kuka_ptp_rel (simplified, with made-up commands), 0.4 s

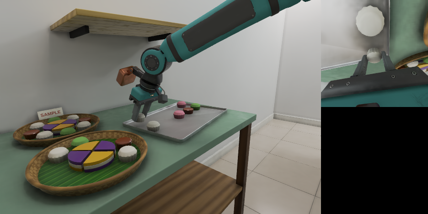R joints -28 6 108 -10 40 20, 714 318 39, 43 11 -90, -24 97 0, 40. Camera 144 637 241, 78 -57 -25, -60 -80 -4

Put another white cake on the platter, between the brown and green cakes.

PTP_REL {A1 -6.50, A2 0.71, A3 -3.05, A4 -7.28, A5 5.37, A6 17.43}
GRIP(38.4)
